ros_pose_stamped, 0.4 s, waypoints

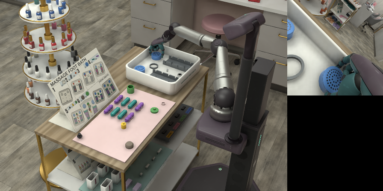R 665 -364 56, -1 0 -100, 99 15 -1, 39, tips 15 11 125, 16 86 125, 6 43 67, -10 40 60, -21 40 54. Base. Camera -448 1700 1474, 41 -69 -60, -86 -51 0
pose: {position: {x: 0.6650, y: -0.3636, z: 0.0555}, orientation: {x: -0.653, y: -0.757, z: 0.003, w: 0.005}}
gripper: {position: 0.0391}
thumb: {thumb_x: 0.0154, thumb_y: 0.0108, thumb_z: 0.1246}
index: {index_x: 0.0158, index_y: 0.0862, index_z: 0.1253}
middle: {middle_x: 0.0065, middle_y: 0.0434, middle_z: 0.0672}
ring: {ring_x: -0.0096, ring_y: 0.0399, ring_z: 0.0597}
little: {little_x: -0.0210, little_y: 0.0398, little_z: 0.0540}
base: {forward: 0.0000, left: 0.0000, turn_left: 0.000}

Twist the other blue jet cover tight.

pose: {position: {x: 0.6636, y: -0.3633, z: 0.0541}, orientation: {x: -0.911, y: -0.412, z: 0.000, w: 0.005}}
gripper: {position: 0.0240}
thumb: {thumb_x: 0.0160, thumb_y: 0.0269, thumb_z: 0.1232}
index: {index_x: 0.0163, index_y: 0.0685, index_z: 0.1241}
middle: {middle_x: 0.0065, middle_y: 0.0434, middle_z: 0.0642}
ring: {ring_x: -0.0096, ring_y: 0.0409, ring_z: 0.0567}
little: {little_x: -0.0210, little_y: 0.0408, little_z: 0.0520}
base: {forward: 0.0001, left: 0.0000, turn_left: 0.000}
